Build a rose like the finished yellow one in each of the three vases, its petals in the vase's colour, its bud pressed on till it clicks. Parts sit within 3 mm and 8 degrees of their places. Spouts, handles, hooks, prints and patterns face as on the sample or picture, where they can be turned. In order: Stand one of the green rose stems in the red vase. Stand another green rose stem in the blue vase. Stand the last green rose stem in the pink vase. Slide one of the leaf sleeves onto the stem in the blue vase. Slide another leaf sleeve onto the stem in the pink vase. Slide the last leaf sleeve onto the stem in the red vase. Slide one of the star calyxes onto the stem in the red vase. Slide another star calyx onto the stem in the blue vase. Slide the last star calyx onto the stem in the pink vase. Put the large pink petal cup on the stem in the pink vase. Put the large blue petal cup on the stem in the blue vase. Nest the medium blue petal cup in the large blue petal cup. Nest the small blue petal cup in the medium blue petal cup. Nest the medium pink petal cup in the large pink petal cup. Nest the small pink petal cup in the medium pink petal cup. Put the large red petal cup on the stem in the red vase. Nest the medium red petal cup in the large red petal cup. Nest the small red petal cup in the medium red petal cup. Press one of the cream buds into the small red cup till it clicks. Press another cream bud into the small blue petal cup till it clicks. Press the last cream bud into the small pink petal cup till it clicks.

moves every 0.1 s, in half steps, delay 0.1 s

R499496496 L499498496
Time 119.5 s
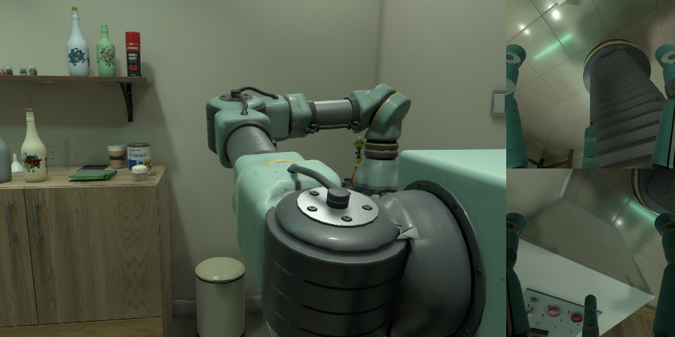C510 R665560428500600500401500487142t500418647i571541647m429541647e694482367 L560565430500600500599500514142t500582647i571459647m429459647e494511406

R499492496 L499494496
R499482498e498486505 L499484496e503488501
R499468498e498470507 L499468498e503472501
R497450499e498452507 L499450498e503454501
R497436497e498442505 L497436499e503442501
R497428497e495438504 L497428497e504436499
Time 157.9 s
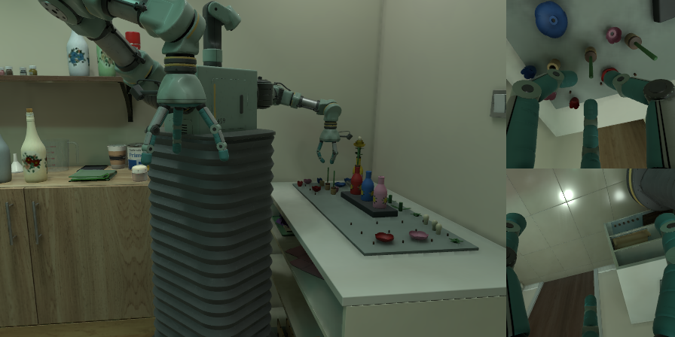C510 R467527436499600500565500576142t500418647i571541647m429541647e404449461 L588575702500600500534500406036t500526647i522487647m477487647e520497705

hold
hold
hold
L497512498
L497530496
L497554494
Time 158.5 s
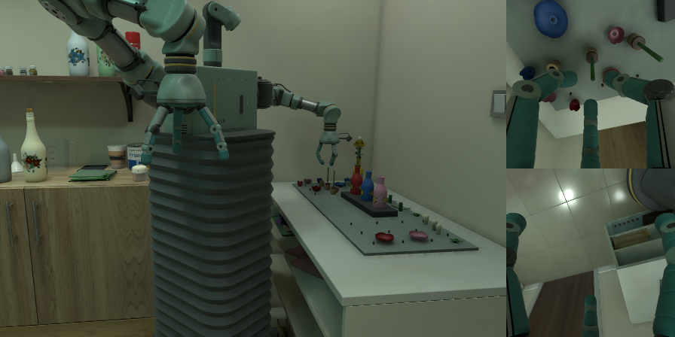C510 R467527436499600500565500576142t500418647i571541647m429541647e404449461 L587576703500600500534500406036t500526647i522487647m477487647e520499705

L497572496e514536496
L498582499e515544494
L498586499e513548493
L498576499e516542493
L498564499e513534493
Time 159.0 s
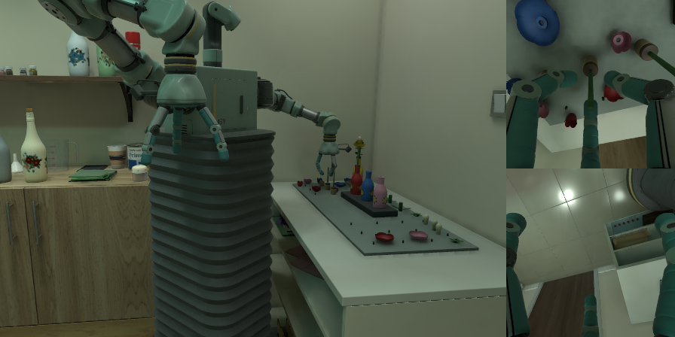C510 R467527436499600500565500576142t500418647i571541647m429541647e404449461 L587590702500600500534500406036t500526647i522487647m477487647e522506705

L497546501e507526495
L497534501
L497518501
hold
L498500499
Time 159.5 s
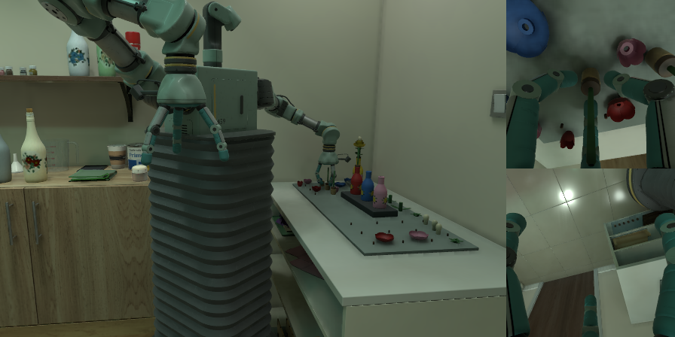C510 R467527436499600500565500576142t500418647i571541647m429541647e404449461 L587601702500600500534500406036t500526647i522487647m477487647e524511704

L498498499
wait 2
L498496499t500495500i494503500m505503500
L498494499
Lt500495500i494503499m505503499
Lt500495500i494504499m505503499
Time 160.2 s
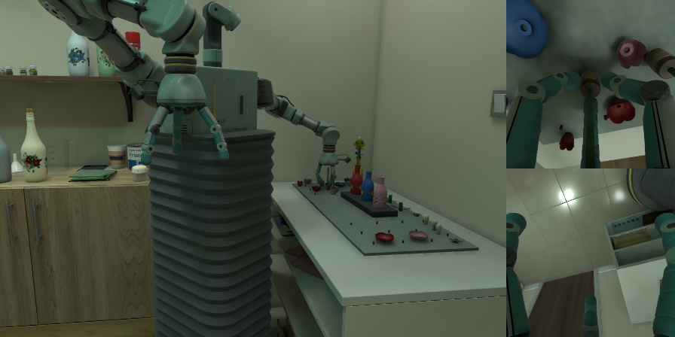C510 R467527436499600500565500576142t500418647i571541647m429541647e404449461 L587601702500600500534500406026t500521647i518489647m481489647e524511704

Lt500495500i495503500m505503500
L497494501t500495500i500501500
L497480501t500498499i496502498m502501499
L497462501t500494496i490506494m508504495
L500434500t500491495i486508492m512507493
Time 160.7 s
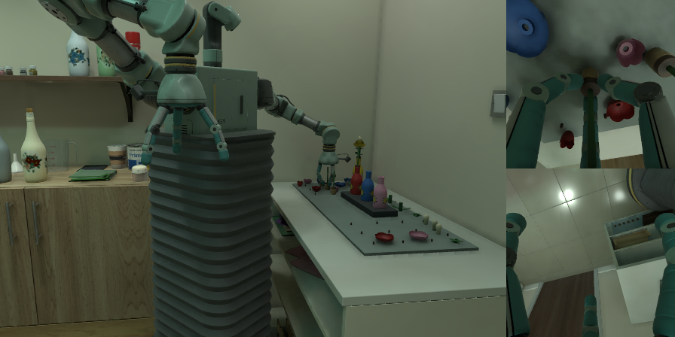C510 R467527436499600500565500576142t500418647i571541647m429541647e404449461 L587600702500600500534500406019t500518647i515491647m485491647e524511704

L498412499i488507494m511506494e484460507
L501386494e484448507
L502368488e484440507
Re503502499 L506358476t500491496i488507494m511506494e491434504
L511356465t500490495i486508492m513507493e500436500
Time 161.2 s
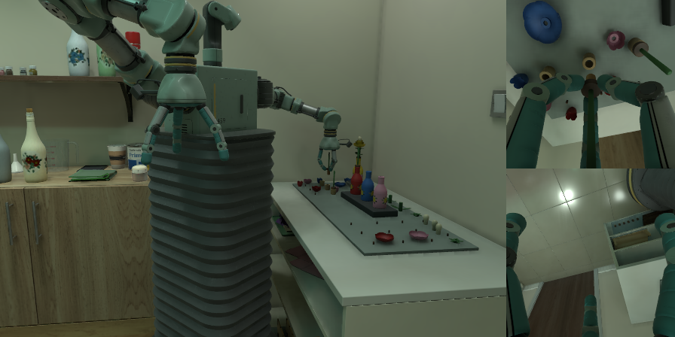C510 R467527436499600500565500576142t500418647i571541647m429541647e404448461 L588580701500600500534500406018t500517646i514492646m485492646e521502705

L518360448t500488495i485509491m514508492e516440495
L525368434i484510491m515509492e527448492
L533382417m515509491
L538394404t500488494
L542412393
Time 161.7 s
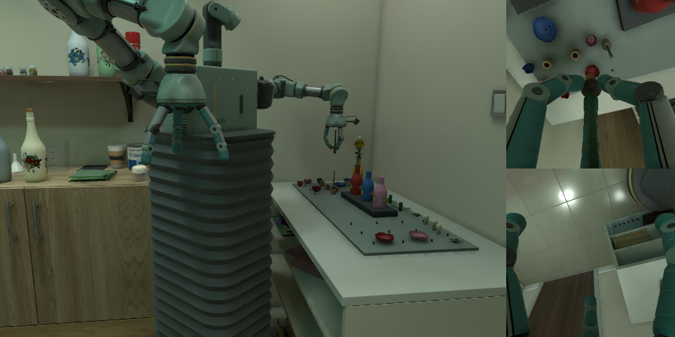C510 R467527436499600500565500576142t500418647i571541647m429541647e404449461 L593554689500600500534500406017t500517646i513492646m485492646e523490704

L546426381e581488474
L548444373500500500500t500489495i486509492m513507493e591500468
L551456368t500492496i489507494m510505495e606510458
L552470366e610516451
L553482365m510506495e615526443
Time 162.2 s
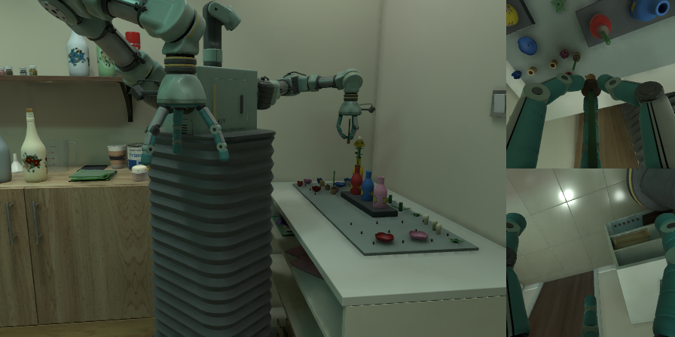C510 R467527436499600500565500576142t500418647i571541647m429541647e404449461 L603541665500600500534500406017t500517646i514492646m485492646e539487699

L552504366
L549526372
L543558391
L532580415
L518584448
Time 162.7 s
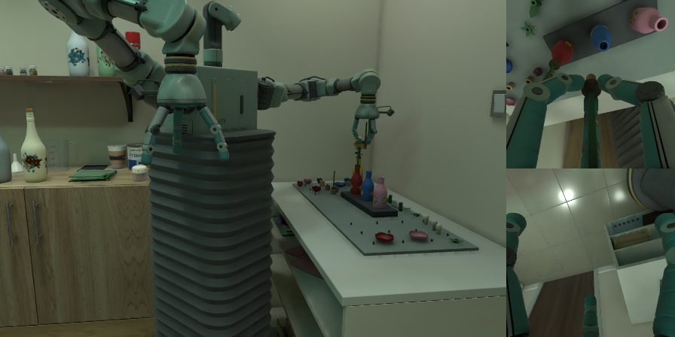C510 R467527436499600500565500576142t500418647i571541647m429541647e404449461 L613545639500600500534500406017t500517646i514492646m485492646e560493687

L507570474t500490496m511506494
L500542491t500489495i487508493m513507493
L498520499t500491496i490507494m510505494
hold
Lm510506495
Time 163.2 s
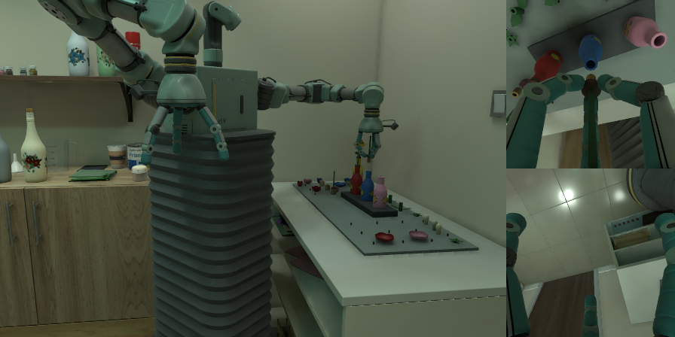C510 R467527436500600500565500576142t500418647i571541647m429541647e404449461 L615557634500600500534500406017t500517646i514492646m485492646e565496684

hold
hold
L500510500499500497500
L502524501497500496500
L502536501498500495500
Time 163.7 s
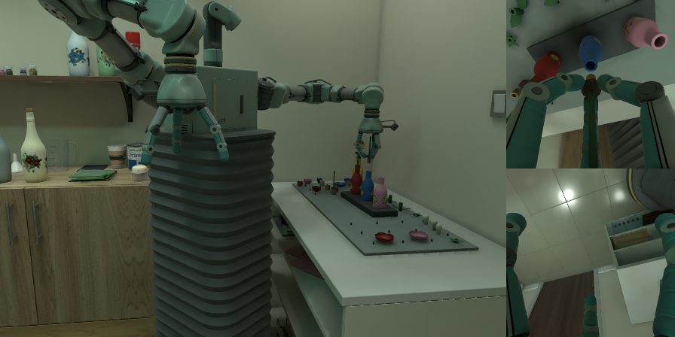C510 R467527436499600500565500576142t500418647i571541647m429541647e404449461 L615558634501600500534500406017t500517646i514492646m485492646e565496684

L502540501497500496500
L500536500497500496500
L500530500
L497528501
L497528501
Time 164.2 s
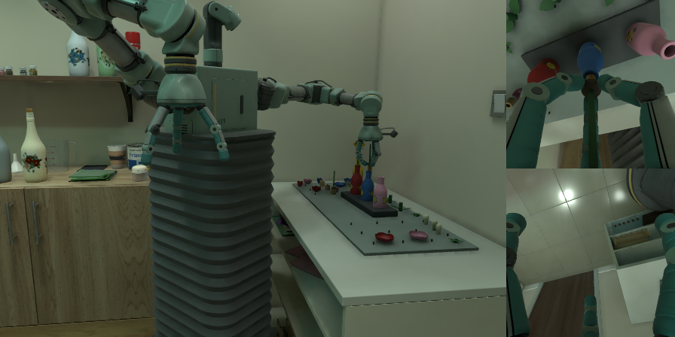C510 R467527436499600500565500576142t500418647i571541647m429541647e404449461 L616565634503600498534498406017t500517646i514492646m485492646e564496684

L497532501i489507494m511506494
L499538502t500490496i488509494m513507494
L502534501t500489495i487510493m515509492
Lt500494497i493505496m504503498
L499510502t500494497i493507495m505503497
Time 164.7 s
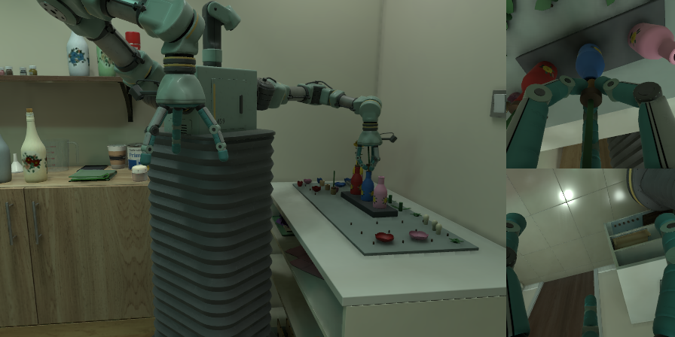C510 R467527436500600500565500576142t500418647i571541647m429541647e404449461 L616570634503600498534497406008t500514645i509493644m491494643e565497684

Lt500492496i491508494m507504496
Lt500491495i490509493m508505495
Lt500491496
L499506502i490510494
L499498502m508505496
L499488502502500501500
L497478501
L497470501501500503500i491510492
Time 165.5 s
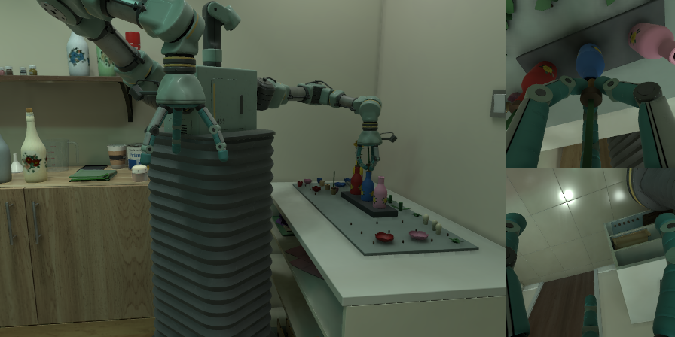C510 R467527436500600500565500576142t500418647i571541647m429541647e404449461 L616569634503600498534497406008t500514645i509493645m490494644e565497684

L496464500t500494497i495508495m503502498
L495462502501500503500
L496462500i495508496
L496464500503500502500
L496466500
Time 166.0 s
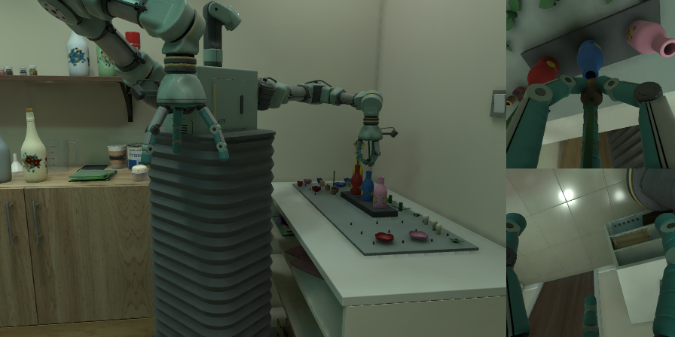C510 R467527436500600500565500576142t500418647i571541647m429541647e404449461 L615563634502600499534498406009t500514645i510494645m490494644e564496684

L496468500
L496468500501500503500
L496472500
hold
hold
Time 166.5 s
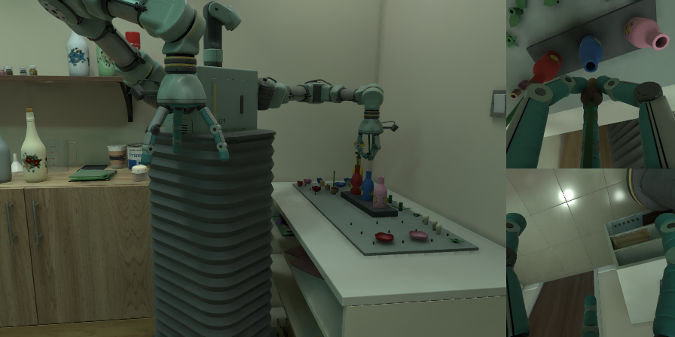C510 R467527436499600500565500576142t500418647i571541647m429541647e404449461 L615557634500600500534500406009t500514645i510494645m490494644e565496684

Lm502502499
hold
hold
L499514502
L500530504
L500548504i495509495
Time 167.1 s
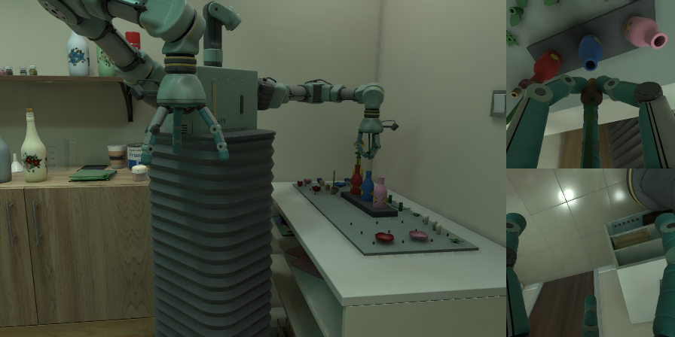C510 R467527436499600500565500576142t500418647i571541647m429541647e404449461 L615558634500600500534500406009t500514645i510494645m490494644e565496684

L500556504
L498552503
L499542502
L499530502
L497518501
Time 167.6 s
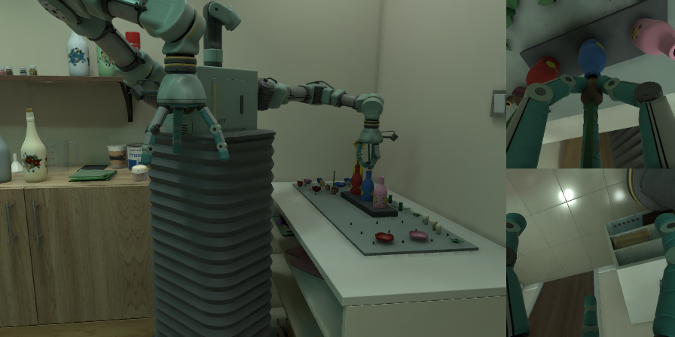C510 R467527436499600500565500576142t500418647i571541647m429541647e404449461 L615568635500600500534500406009t500515645i510495645m490494644e565497683

L497510501
Lt500492496m501501499
Lt500491495i493509494m503502498
Lt500492496i494509495m501501499
hold
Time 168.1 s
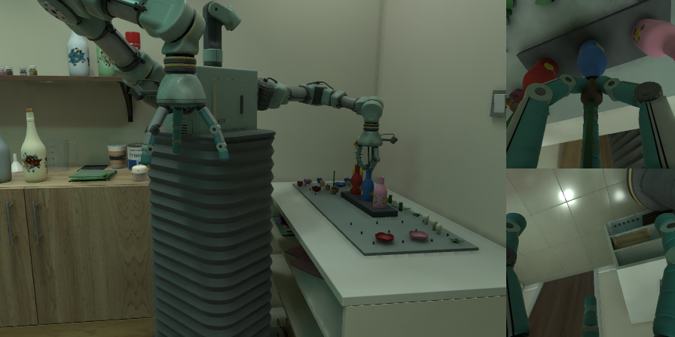C510 R467527436500600500565500576142t500418647i571541647m429541647e404449461 L615570635500600500534500406009t500514645i510495644m490494644e566497683

hold
Lt500496499i497504498m501501500
L500496500t500500499i499500500m501500500
L501498498t500501500i501499500m499500500
L500500496
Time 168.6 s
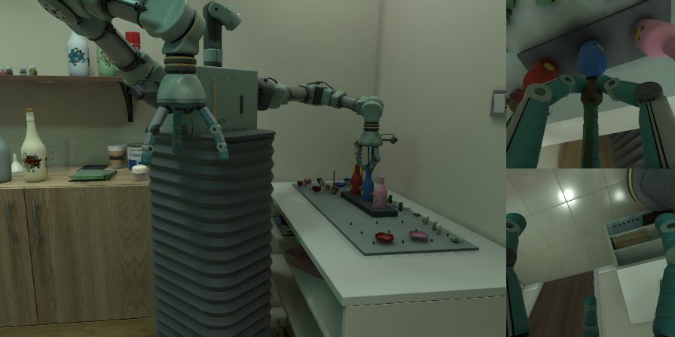C510 R467527436499600500565500576142t500418647i571541647m429541647e404449461 L615570635500600500534500406011t500515645i510494645m489494645e566497683

L499502497
hold
Lt500499500i500501500m501501499
Lm502501499
L498498499
hold
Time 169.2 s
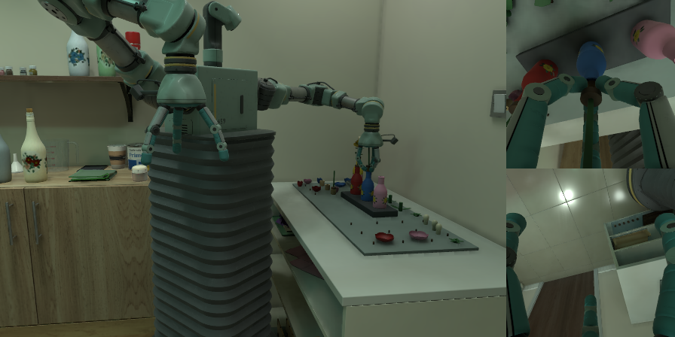C510 R467527436499600500565500576142t500418647i571541647m429541647e404449461 L616571634500600500534500406012t500515645i511494645m488493645e566497682

Lm502501499
hold
Lt500505500i504498500m498499499
L498502499i504497500m497498499
L498504499m497498499
L498506499t500501500i501499500m497499499
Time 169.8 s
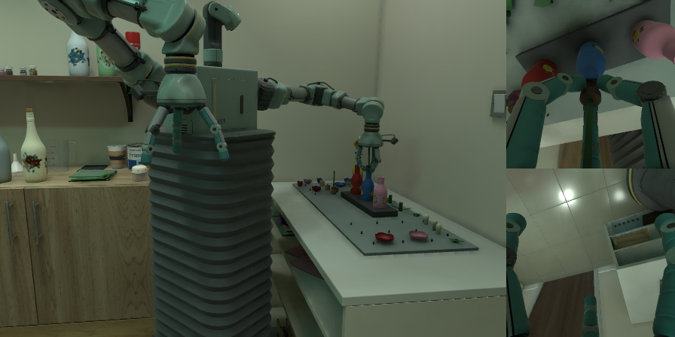C510 R467527436499600500565500576142t500418647i571541647m429541647e404449461 L616571634500600500534500406017t500518645i514492645m487492644e566498682

Lm499500500
Lm500500501
L497498501
hold
hold
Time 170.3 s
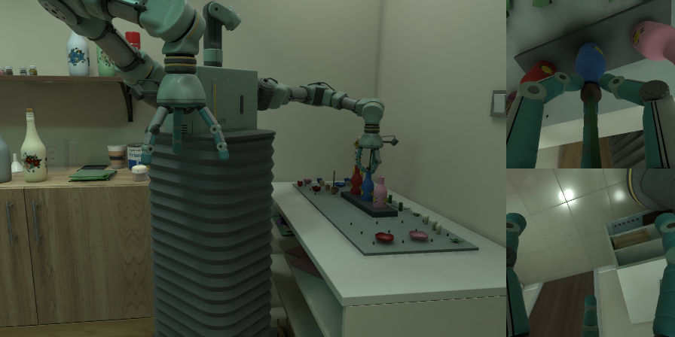C510 R467527436499600500565500576142t500418647i571541647m429541647e404449461 L616572634500600500534500406021t500520645i515491645m484491644e567498682

hold
hold
hold
hold
L497500501t500502500i503499500m499499500
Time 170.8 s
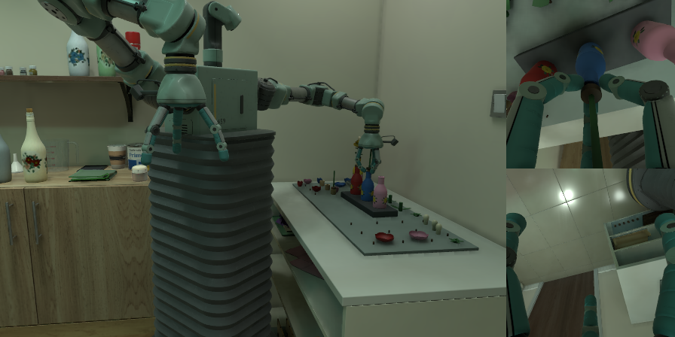C510 R467527436499600500565500576142t500418647i571541647m429541647e404449461 L616572634500600500534500406021t500520645i515491645m484491645e567498682

L497502501t500505501i506497501m495497501
Lt500505501m493496502
Lt500504501i505497501
Li503498501m497498501
hold
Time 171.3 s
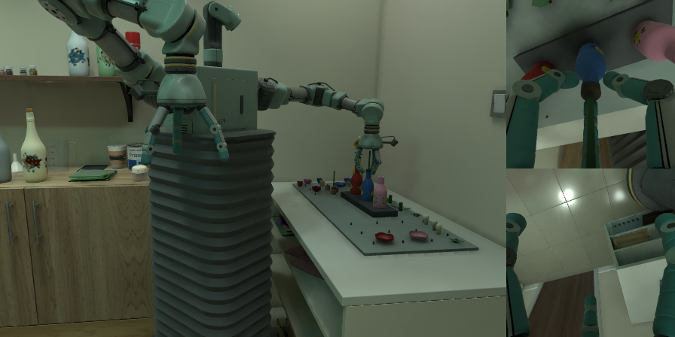C510 R467527436499600500565500576142t500418647i571541647m429541647e404449461 L616573634500600500534500406034t500525646i521488646m478487646e567498682

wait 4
L500494500
L500482500
L499464502
L496438503500498500500
L495416504500494500500
L493394505500482500500
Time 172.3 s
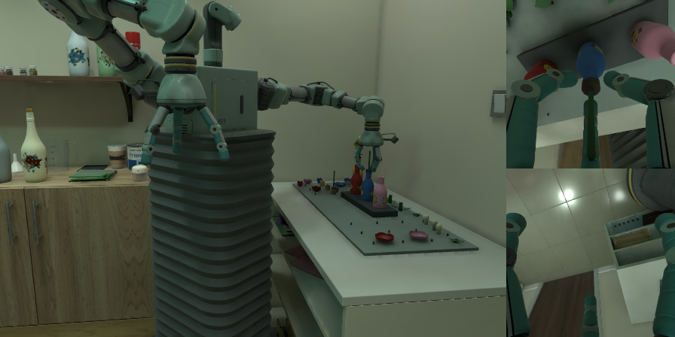C510 R467527436499600500565500576142t500418647i571541647m429541647e404449461 L616568634500600500535500406035t500525646i522487646m478487646e566497683

L492380509500470500500
L488374516500458500500
L484376525500454500500
L474388543500450500500e480490519
L465404558500450500500
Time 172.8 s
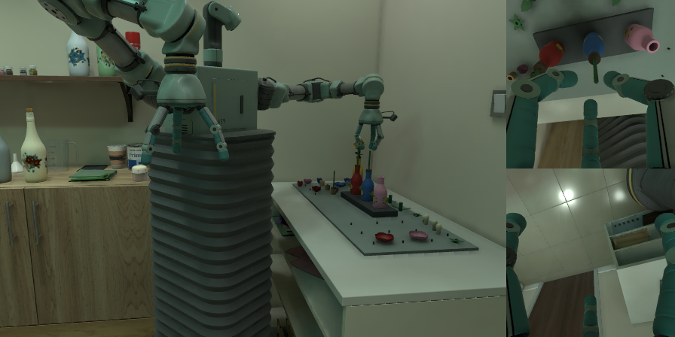C510 R467527436499600500565500576142t500418647i571541647m429541647e404449461 L615546636500600500552500415035t500525646i522487646m478487646e564494685

L454440578500450500500
L448478592500452500500
L445520598500452500500
L446546596500452500500e412500551
L450564589500450500500e418510544
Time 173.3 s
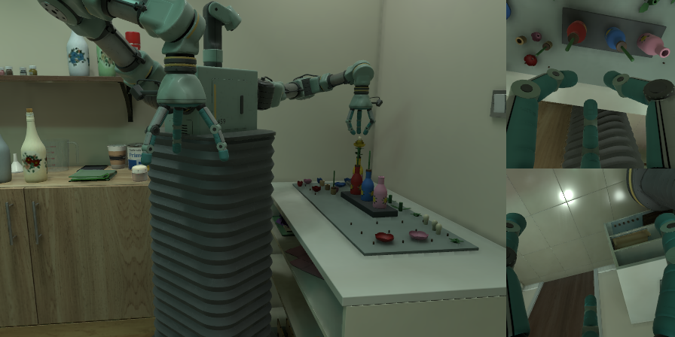C510 R467527436500600500565500576142t500418647i571541647m429541647e404449461 L607535651500600500578500438035t500525646i522487646m478487646e551491693

L453574584500450500500e424522538
L455580580500450500500
L456584579500452500500
L456590574500452500500
Re503502499 L459594569500452500500e444538519
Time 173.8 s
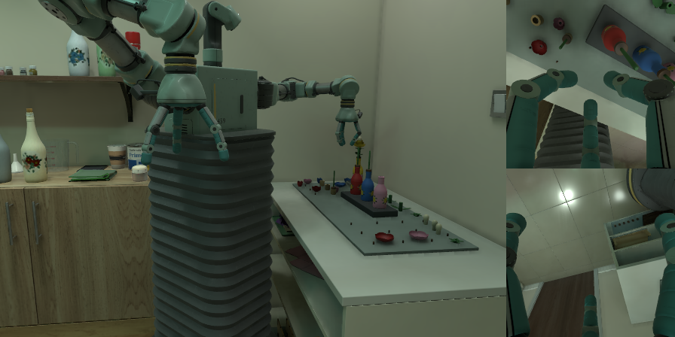C510 R467527436499600500565500576142t500418647i571541647m429541647e404449461 L598550669500600500595500468035t500525646i522487646m478487646e535494701

Re503502499 L464602560500458500500e454544513
L473606549500468500500e466548508
L481592533500480500500
L488572518
L493540508
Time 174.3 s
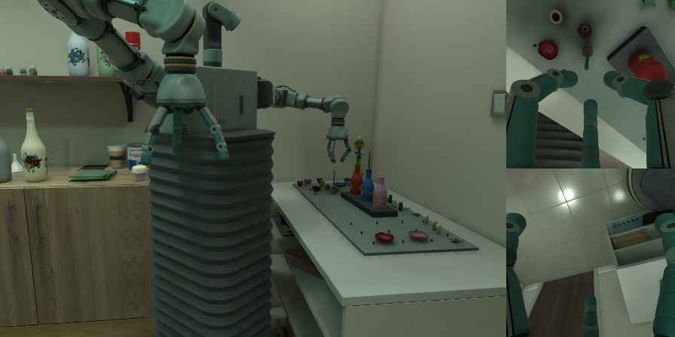C510 R467527436500600500565500576142t500418647i571541647m429541647e404449461 L591571680500600500600500494035t500525646i522487646m478487646e526502704

L496518503
hold
L497498501
hold
hold
L497512498
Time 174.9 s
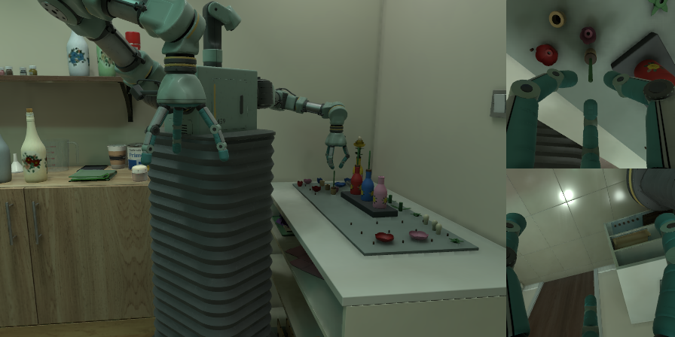C510 R467527436499600500565500576142t500418647i571541647m429541647e404449461 L591576681500600500600500496035t500525646i522487646m478487646e525504704

L497530498
L497554496e506524497
L498572499e510532494
L498584499e514540492
L498586499e514536492
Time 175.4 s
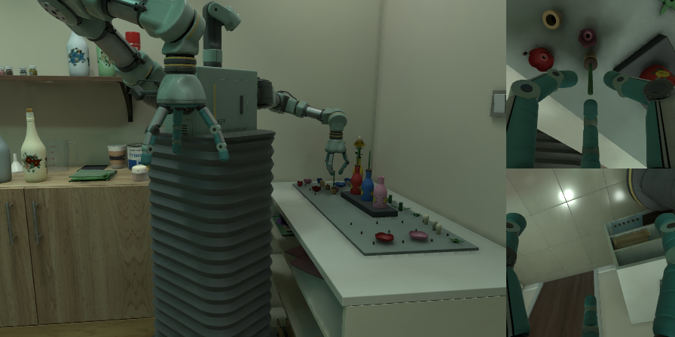C510 R467527436499600500565500576142t500418647i571541647m429541647e404449461 L590585681500600500600500496035t500525646i522487646m478487646e526507704

L498578499e514532492
L497564501e511528492
L497546501
L497532501
L497518501
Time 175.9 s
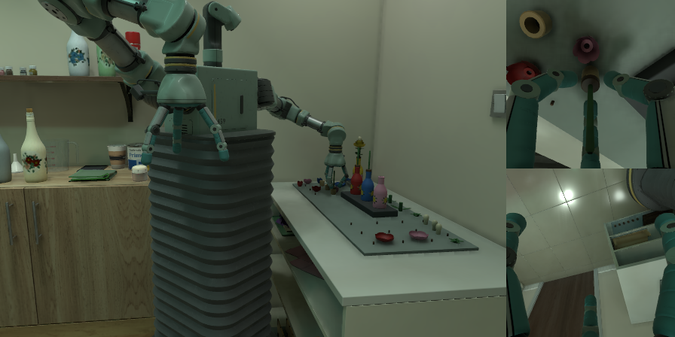C510 R467527436499600500565500576142t500418647i571541647m429541647e404449461 L590599681500600500600500496035t500525646i522487646m478487646e529513702

hold
hold
L498498499
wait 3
L499496502t500496500i497502500m503502500
L499494502i496502500m504502500
Lt500495500i496502500m504502500
